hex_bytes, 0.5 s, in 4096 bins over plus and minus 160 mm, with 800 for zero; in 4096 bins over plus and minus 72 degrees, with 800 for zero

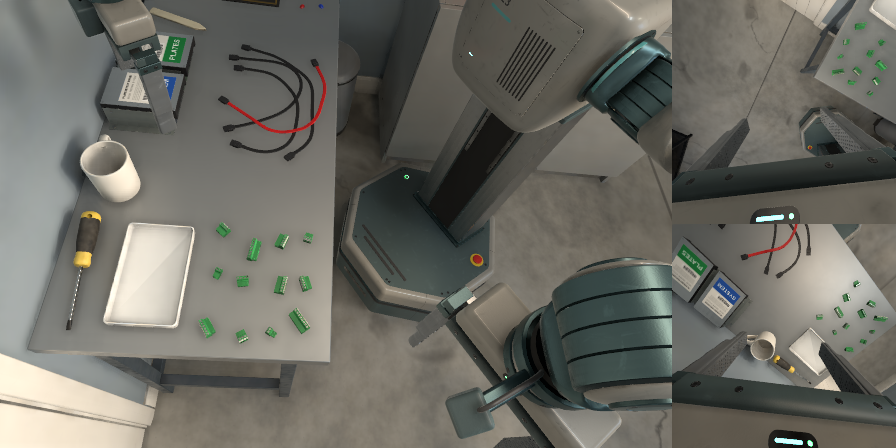R -218 517 471, 0 100 0, 57 0 -82, 128. L 196 486 60, 0 100 0, -57 0 82, 127. Camera 784, 11 88 46, 99 -12 0

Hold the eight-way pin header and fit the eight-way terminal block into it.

8779F5A717EC8B591633F850A0DA6D8089047FD2C7
